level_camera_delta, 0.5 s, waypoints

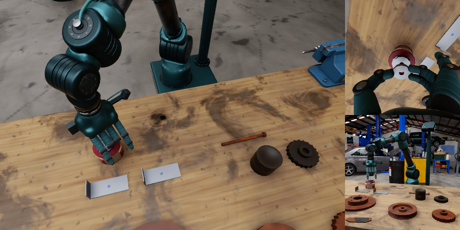R -204 519 298, -4 100 5, 69 6 -72, 29, tips 0 -28 129, 35 78 145, 12 19 131, -12 21 131, -35 78 145. Camera 1544, 0 81 58, 100 0 0

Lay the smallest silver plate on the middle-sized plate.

R492505496500500501485t500517491i500500500m500486493r500486493l500500500
